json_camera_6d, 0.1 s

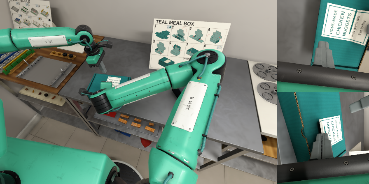R -154 -13 708, -10 -23 97, 9 -97 -23, 0. L -189 -118 755, 22 61 76, -17 79 -59, 0. Base. Camera 1521, -3 -59 -80
{"right": {"position": [-0.154, -0.013, 0.708], "rotation": [-0.990, -0.066, -0.123, 0.093, -0.970, -0.225], "gripper": 0.000}, "left": {"position": [-0.189, -0.118, 0.755], "rotation": [0.961, -0.002, -0.276, -0.168, 0.789, -0.591], "gripper": 0.000}, "base": [0.000, 0.000, 0.000]}

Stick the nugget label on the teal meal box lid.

{"right": {"position": [-0.154, -0.011, 0.710], "rotation": [-0.991, -0.068, -0.115, 0.092, -0.973, -0.214], "gripper": 0.000}, "left": {"position": [-0.148, -0.103, 0.762], "rotation": [0.971, 0.029, -0.237, -0.168, 0.791, -0.589], "gripper": 0.000}, "base": [0.000, 0.000, 0.000]}
